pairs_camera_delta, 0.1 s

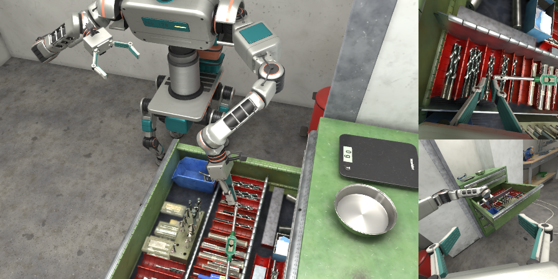R -328 -277 1454, 69 69 -21, -70 58 -42, 144. L 83 217 1406, 29 85 44, -30 52 -80, 15. Camera 1879, -2 -69 -72

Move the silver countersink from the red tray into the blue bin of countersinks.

R: position x=+0 y=+0 z=+0 | L: position x=+1 y=-1 z=+1 grip=-15
